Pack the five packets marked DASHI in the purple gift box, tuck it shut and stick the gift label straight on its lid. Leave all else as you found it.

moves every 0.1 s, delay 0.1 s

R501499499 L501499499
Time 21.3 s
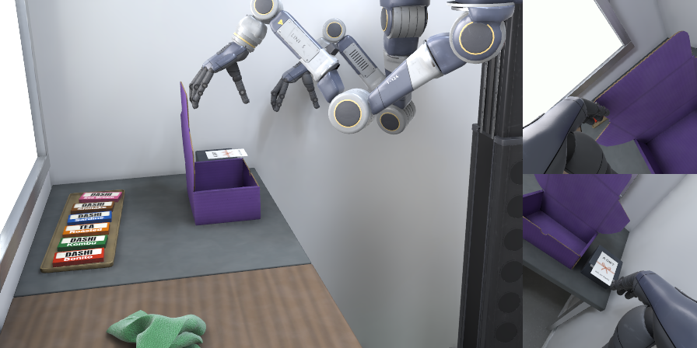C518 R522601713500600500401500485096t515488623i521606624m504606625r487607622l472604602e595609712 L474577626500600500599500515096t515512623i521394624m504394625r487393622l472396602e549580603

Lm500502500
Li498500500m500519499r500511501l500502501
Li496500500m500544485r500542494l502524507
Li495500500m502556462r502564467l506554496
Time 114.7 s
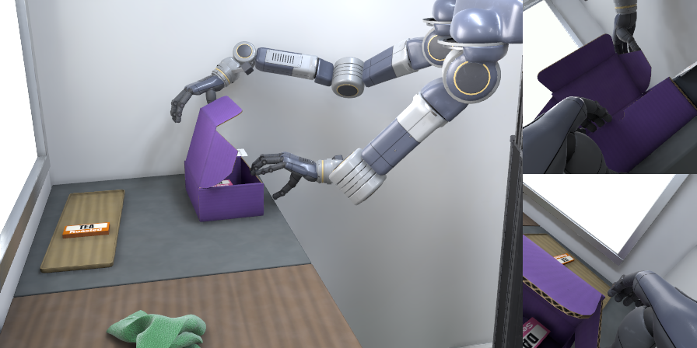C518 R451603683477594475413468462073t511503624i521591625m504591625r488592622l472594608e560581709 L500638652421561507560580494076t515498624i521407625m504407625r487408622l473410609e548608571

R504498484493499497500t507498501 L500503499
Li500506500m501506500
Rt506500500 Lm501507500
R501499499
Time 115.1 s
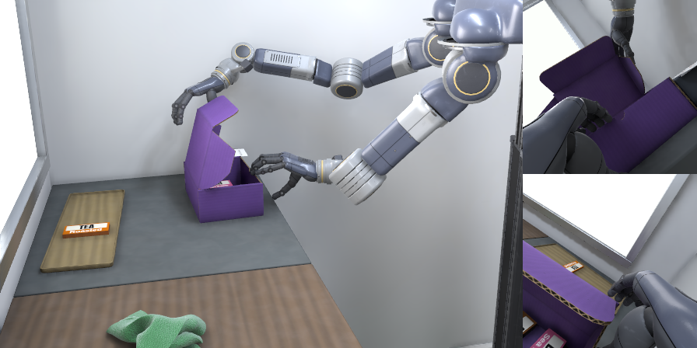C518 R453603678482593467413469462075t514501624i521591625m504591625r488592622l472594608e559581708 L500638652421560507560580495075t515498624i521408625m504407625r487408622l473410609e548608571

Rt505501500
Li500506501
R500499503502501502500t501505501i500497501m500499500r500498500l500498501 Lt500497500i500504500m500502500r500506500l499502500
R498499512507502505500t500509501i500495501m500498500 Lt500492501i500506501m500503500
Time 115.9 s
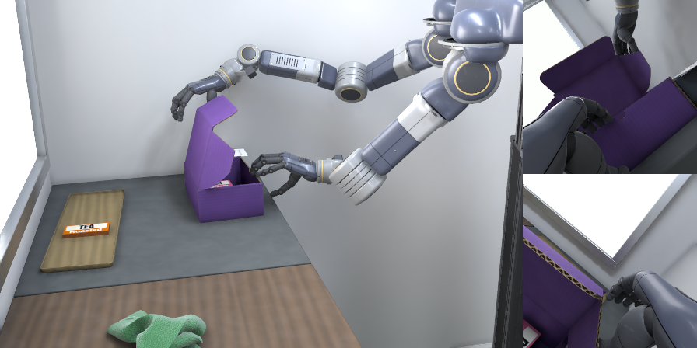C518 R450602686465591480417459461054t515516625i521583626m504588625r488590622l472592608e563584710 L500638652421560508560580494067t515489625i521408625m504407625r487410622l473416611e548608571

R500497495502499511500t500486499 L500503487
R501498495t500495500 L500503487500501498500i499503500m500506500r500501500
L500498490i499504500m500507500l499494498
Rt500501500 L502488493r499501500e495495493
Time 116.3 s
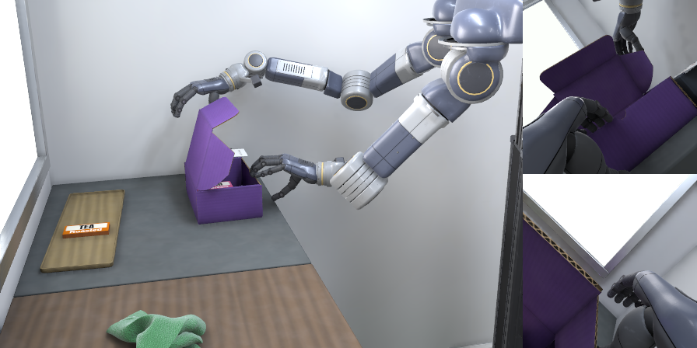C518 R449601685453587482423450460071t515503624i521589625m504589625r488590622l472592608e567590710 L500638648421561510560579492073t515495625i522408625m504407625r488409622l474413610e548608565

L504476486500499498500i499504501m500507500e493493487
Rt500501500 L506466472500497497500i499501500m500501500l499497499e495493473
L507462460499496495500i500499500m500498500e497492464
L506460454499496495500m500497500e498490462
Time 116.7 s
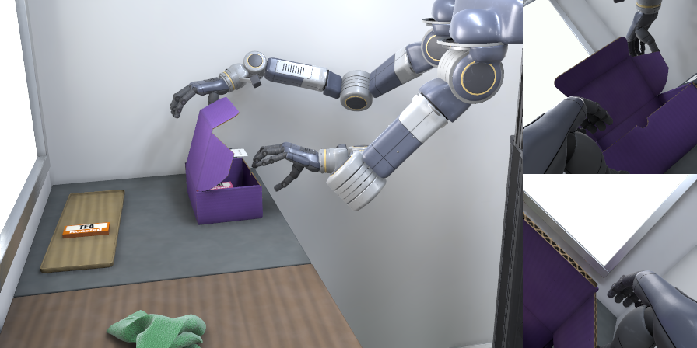C518 R449602685454587482423450460070t515504624i521589625m504589625r488590622l472592608e567590710 L501627639424564508564577494067t515496625i521413626m504414625r487410622l473411609e546606558

L499460453500496494500m500497500e499487460
L487460454500496492500i500499500e499483460
L476462455499497490500e500480461
L468465457499498489500e501478463
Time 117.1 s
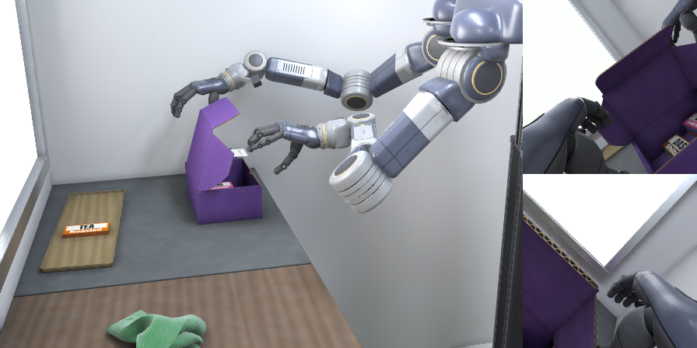C518 R449601685454587482423450460070t515504624i521589625m504589625r488590622l472592608e567590710 L498609619431572503572569497070t515496625i521411625m504411625r487410622l473411609e545600540

L461472464500498490500e500477471
L455482474500499491500e497479482
R501499500 L453491486499500492500e492482493
L456498497498501493500e488484503
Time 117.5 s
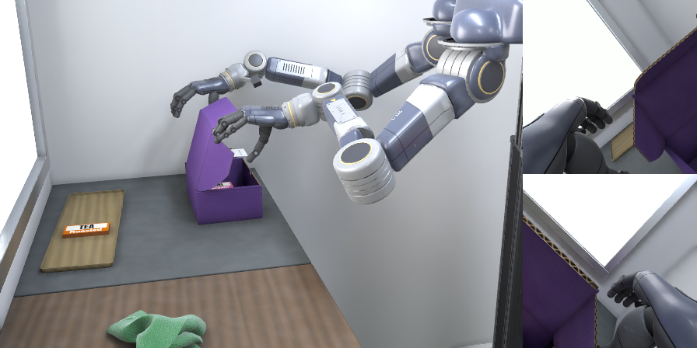C518 R449601685454587482423450460070t515504624i521589625m504589625r488590622l472592608e567590710 L480600605443582501582557498070t515496625i521411625m504411625r487410622l473411609e545591528

L466502507497501495500e486487512
L478505514496501498500e486491517
L490505514496501499500
L498502507
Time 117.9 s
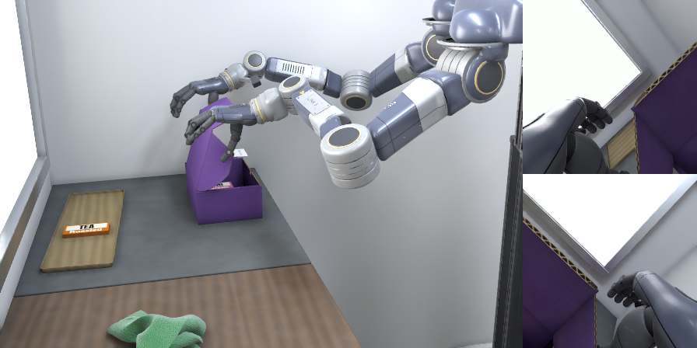C518 R449601685454587482423450460070t515504624i521589625m504589625r488590622l472592608e567590710 L467601608449586498586551493070t515496625i521411625m504411625r487410622l473411609e539585531

hold
hold
hold
hold
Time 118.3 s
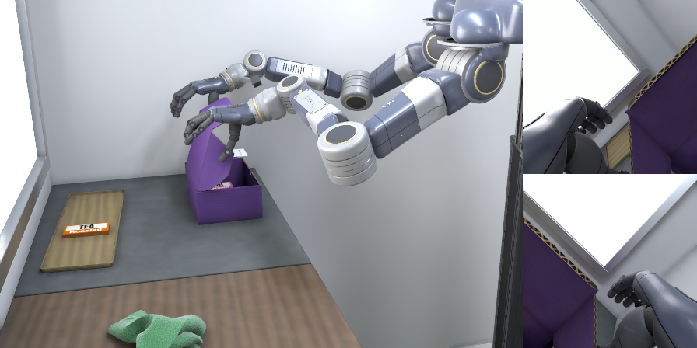C518 R449601685454587482423450460070t515504624i521589625m504589625r488590622l472592608e567590710 L467601609449586497586551493070t515496625i521411625m504411625r487410622l473411609e538584533

L501500500
L501500501
R501499500
hold
L501500499
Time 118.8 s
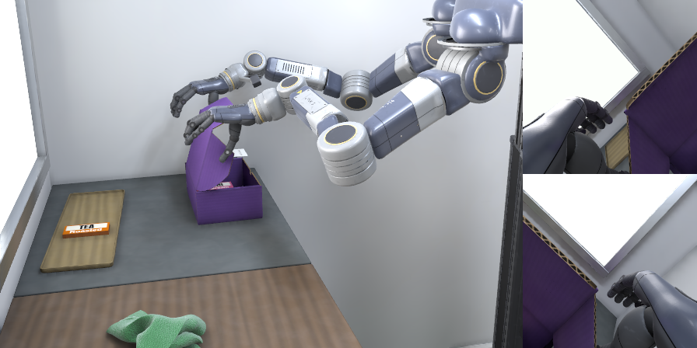C518 R449601685454587482423450460070t515504624i521589625m504589625r488590622l472592608e567590710 L467601609449586497586551493070t515496625i521411625m504411625r487410622l473411609e538584534

hold
R502500499 L501500500
R506500498500497499500 L502500505501502498500
R510501496500493496500 L502502511503504495500
R511502492501490493500 L503503514503508493500
R511504487501488491500 L504504516503511491500
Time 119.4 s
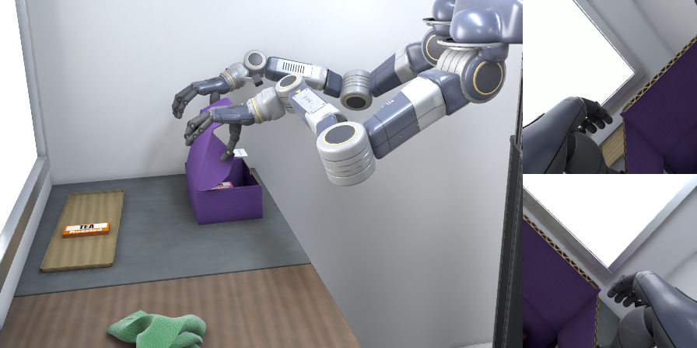C518 R451602684457588480424453456070t515505624i521589625m504589625r488590622l472592608e566590710 L467602612452588500587548491070t515496625i521411625m504411625r487410622l473411609e537584534

R510504484500487490500 L503503517504513490500
R509503482499486489500 L502502518505514491500e497492499
R508501481499487491500 L500501518505513492500t503500500
R507500482500489494500t502500500 L499501518504511494500
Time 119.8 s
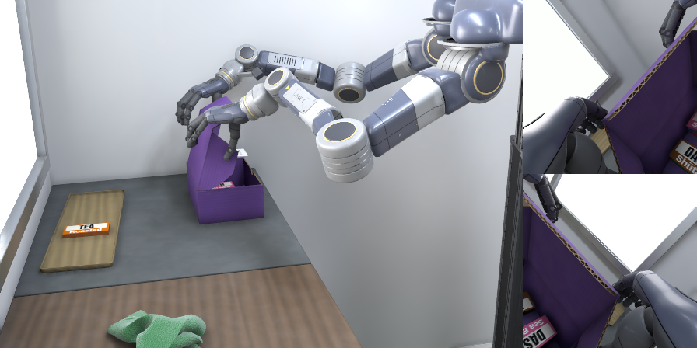C518 R456604678475593473428464441070t513504624i521589625m504589625r488590622l472592608e560583708 L468604620466593513590536476071t513496624i521411625m504411625r487410622l473411609e537582534

R509502487501493499500t503500500 L502501515501507499500
R513503492501496504500e509510506 L508503511497504504500t503498500
R517507498499499510500t504501500 L514507507496501510500t504497500
R518509501497500516500 L518510505496500516500t504497500
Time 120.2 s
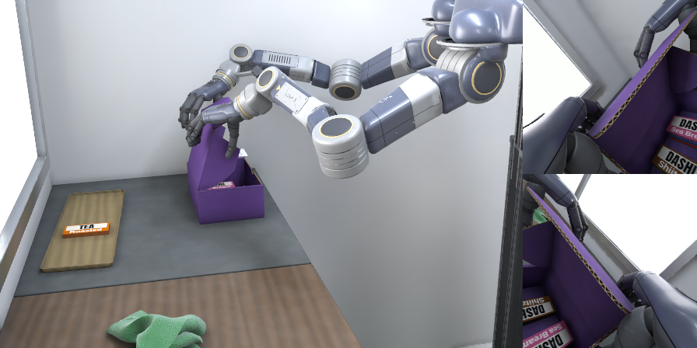C518 R459605672481594472435466432071t513503624i521590625m504589625r488590622l472592608e560582707 L469605627471594517588533465072t514497624i521411625m504411625r487410622l473410609e535581536

R519512502496500519500 L519513504496500519500t504497500e512524500
R518514503495501520500t505502501 L519515503496499520500e514526501
R515515505495502518500 L517516500497498519500
R512514507495503515500 L514514498498497516500
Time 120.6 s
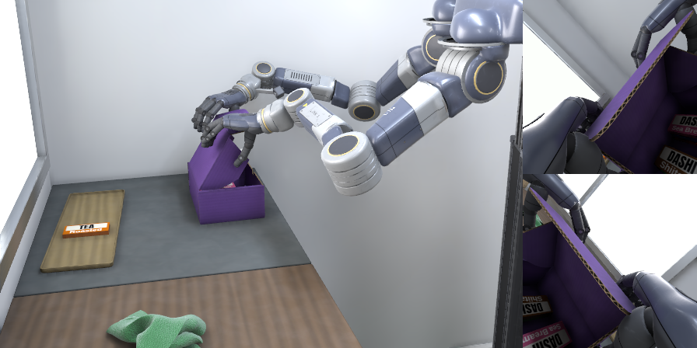C518 R466610674457584466447446435071t514503624i521590625m504589625r488590622l472592608e574600709 L476610628447584512576553463070t515495624i521411625m504411625r487410622l473410609e541591535

R507509505496503509500 L509508498500497509500
L504502498500499503500
R501500499500500500500 L501500499
Rt501500500
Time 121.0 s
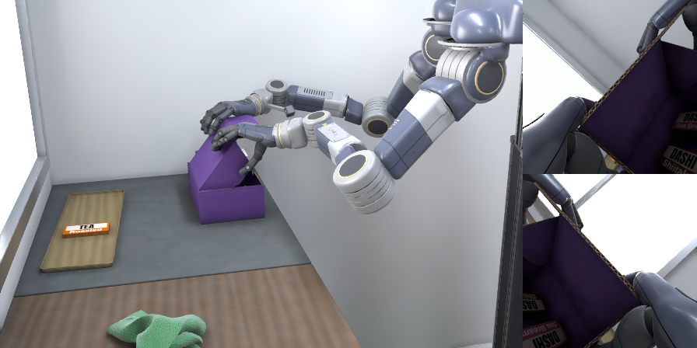C518 R469613676444575464453436439069t517505625i521590625m504589625r488590622l472592608e581609705 L479613627435575510568564464069t516495624i521411625m504411625r487410622l473410609e546598535

Ri501499501 Lt501500501
hold
R502499501500501499500t500498500i500502501m500502500r500502500l500502499 L501496495502496498500t501503501i500498500m500498500r500498500l499496499
R503498504500503497500i500502500 L501491488504488494500t501503500
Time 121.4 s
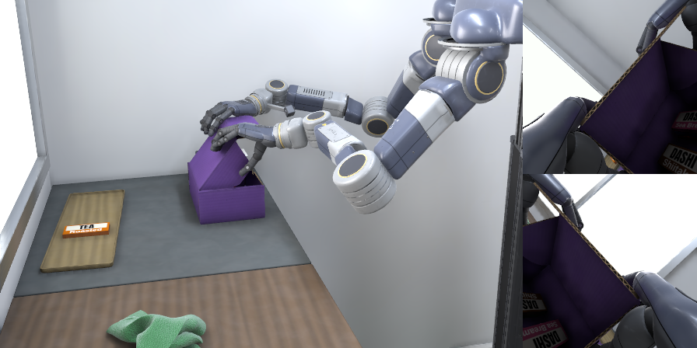C518 R469613676445575464453436439070t516504625i521590626m504589625r488590622l472592608e581609705 L479613627435576509569563464070t516495625i521411625m504410625r487410622l473410609e546598535

R504498505500504496500t500497500i500502500 L502478484504483491500e490496514
R503499503500502497500t501498499 L503461484504482488500t499501499e481485519
L503448489504483487500e473475527
Rt500502500m500499500r500495500l499498501 L503441498504485487500e469466535
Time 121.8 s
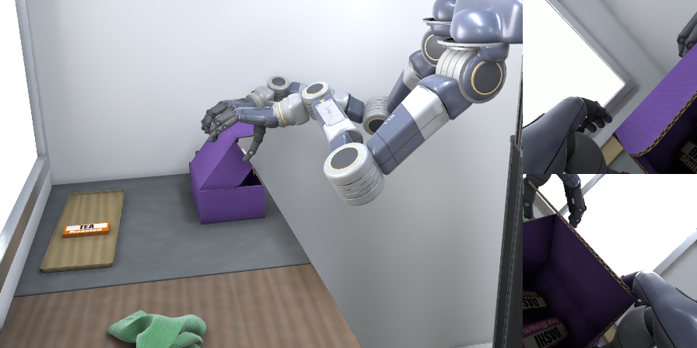C518 R470613677447578466448439441075t516502624i521592626m504591625r488592622l473591609e582609706 L480601620447585500584553487074t516498624i521409625m504409625r487409622l472406608e542596540

R501499500t499500500i500499499m501500500r500501500l499503499 L501451518503487487500t499500500e470463549
Rm500501500r500501500 L499473544503488488500e478468565
Rt499500500m500501500 L497493558503488490500e489475571
Ri499499500 L497504558503489492500e499480566
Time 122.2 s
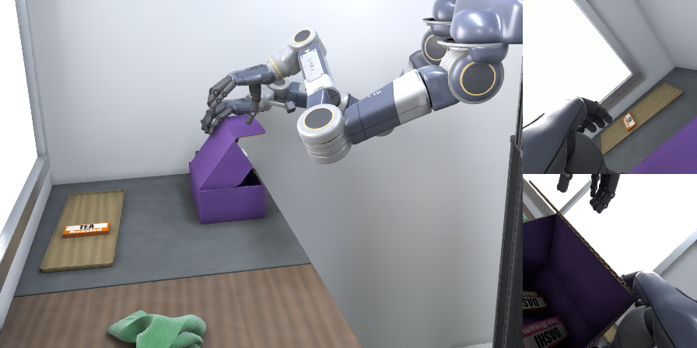C518 R469613677447578466448439441074t516502624i521591625m504591625r487591622l472592608e582608706 L480585632465593496593536507075t515498624i521409625m504409625r487408622l472406608e530582561

R501499500500501500500 L498513547502491494500e505487553
L499521532501494497500
R501498500499506498500 L499521517501496500500
R499496503498515496500i500500501 L500516505
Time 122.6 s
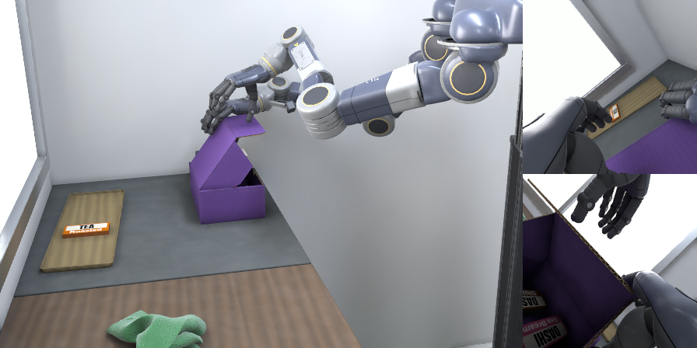C518 R469613678447578467446439442074t515502624i520591625m504592625r488592622l472593608e582609707 L479593651473596494594527519074t515498624i521409625m504409625r487408622l472406608e531576585

R501495513495520497500e516508501 L501509500
R506497529493520500500e520510500
R519505533492514503500i501500500 L501501499500500500500
R537514525492507507500 Lt501500500
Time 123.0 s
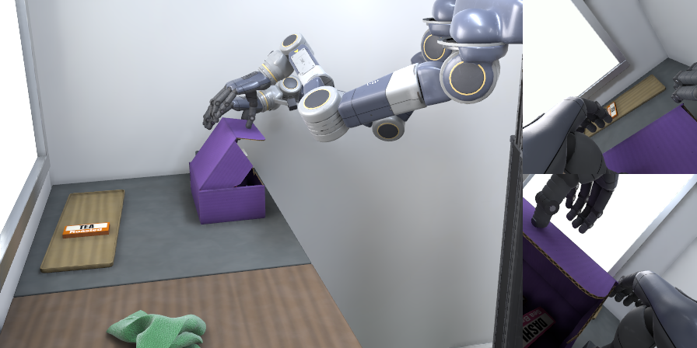C518 R471612687441577476431436464074t515502624i520591626m504592625r488592622l472593608e589612707 L479596652473596494594528521074t515498624i521409625m504409625r487408622l472406608e532578586

R547522516493502508500
R548529509495499508500
R545534503496498508500
R540537496497497507500
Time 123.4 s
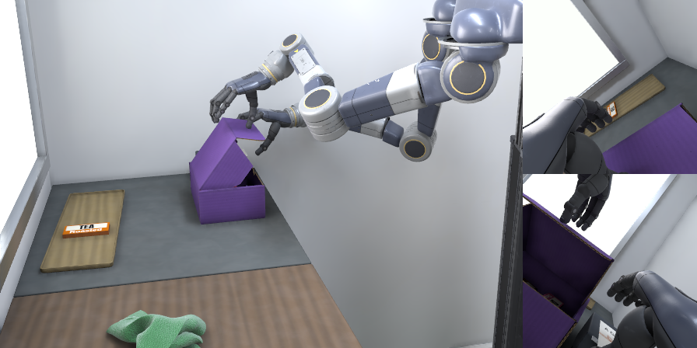C518 R488621694433568471437427473074t515502624i521591626m504592625r488592622l472593608e607624693 L480596652473596494594528520074t515497624i521409625m504409625r487408622l472406608e532578587

R530531482498495505500
R516516463499492503500 Lt500501500
R504506452500492501500
R498503452500493500500
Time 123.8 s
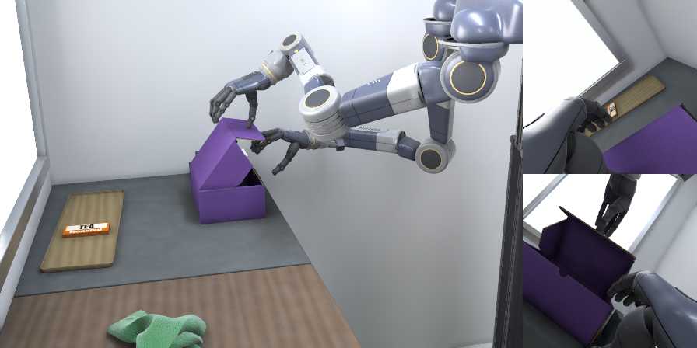C518 R500633683430561463446421471074t515502624i521591626m504592625r488592622l472593608e616629678 L479596652473596494594528521074t515498624i521409625m504409625r487408622l472406608e532578587

R495502460500494500500
R494501469500496500500
R495501479
R498500490500499500500
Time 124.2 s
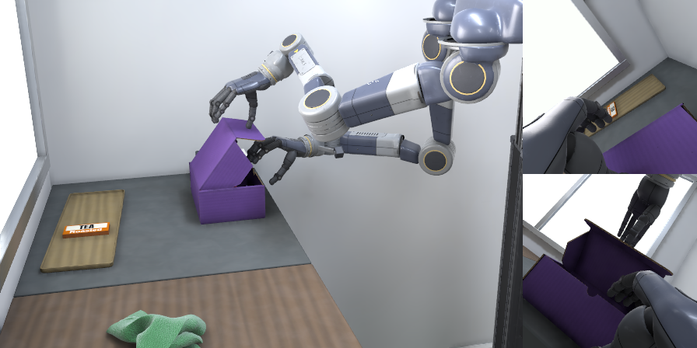C518 R498634667433561458448421468074t515502624i521591626m504592625r488592622l472593608e616629675 L479596652473596494594528521074t515498624i521409625m504409625r487408622l472406608e532578587

Lt500500501
hold
hold
Lt499500500
